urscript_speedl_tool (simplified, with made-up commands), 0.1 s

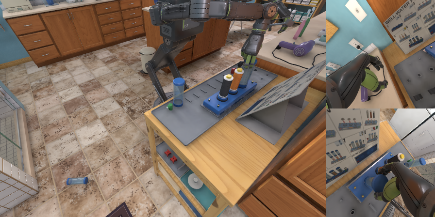R 443 401 736, 19 95 23, -55 30 -78, 52, tips 10 12 124, 26 78 125, 7 80 125, -10 43 56, -22 42 51. L 667 331 992, 2 100 -3, -62 4 79, 41, tips 15 -19 124, 23 -74 126, 6 -75 126, -10 -40 66, -22 -39 60. Base. Camera 1379, -2 70 71, 100 3 0

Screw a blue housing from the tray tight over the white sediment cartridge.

right: speedl(in_tool([0.006, 0.005, 0.005, 0.00, 0.13, 0.22]), a=5)
right: rq_move(156)
right: set_thumb([0.011, 0.009, 0.001])
right: set_index([0.000, 0.000, 0.000])
right: set_middle([0.000, 0.000, 0.000])
right: set_ring([0.000, 0.000, 0.000])
right: set_little([0.000, 0.000, 0.000])
left: speedl(in_tool([0.000, 0.000, 0.000, 0.00, 0.00, 0.00]), a=5)
left: rq_move(147)
left: set_thumb([0.000, 0.000, 0.000])
left: set_index([0.000, 0.000, 0.000])
left: set_middle([0.000, 0.000, 0.000])
left: set_ring([0.000, 0.000, 0.000])
left: set_little([0.000, 0.000, 0.000])
set_base([0.000, 0.000, 0.00])
